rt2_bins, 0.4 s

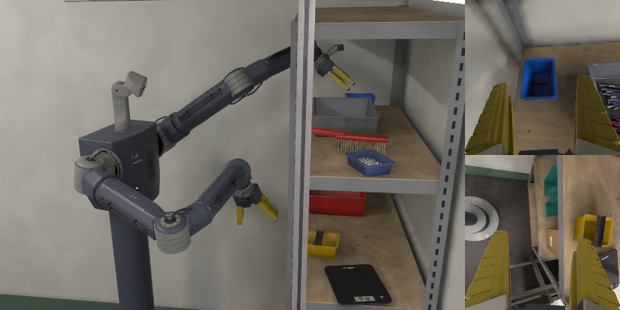R 567 34 1071, 20 38 -90, 96 11 26, 110. L 772 584 1486, 73 26 -64, 33 -94 -1, 110. Camera 1148 -1492 1889, -39 86 -33, 92 40 -2

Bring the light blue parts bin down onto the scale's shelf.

0 128 128 128 128 128 128 1 141 142 124 128 127 124 0
